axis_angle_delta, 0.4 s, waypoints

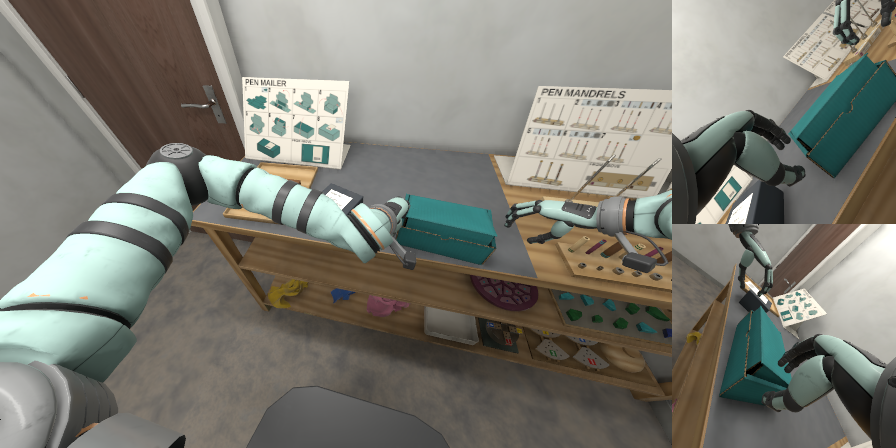R 545 -278 972, 17 23 -96, 52 81 28, 39, tips 12 13 104, 18 65 105, 3 66 105. L 519 -20 964, 38 -13 -91, -87 28 -40, 35, tips 13 -16 104, 17 -63 105, 4 -63 105. Base. Camera 150 20 1352, 64 19 -74, 24 -97 -4

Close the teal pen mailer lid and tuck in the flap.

right position: 3.3 -0.2 0.8; rotation: -0.93 0.27 0.26 8.1; gripper: 4.0; thumb: 0.0 0.0 0.0; index: 0.0 0.0 0.0; middle: 0.0 0.0 0.0
left position: -1.0 8.3 -0.5; rotation: -0.30 -0.95 -0.06 12.8; gripper: 2.9; thumb: 0.0 -0.4 0.0; index: 0.0 0.3 0.0; middle: 0.0 0.3 0.0
base: 0.0 0.0 0.0
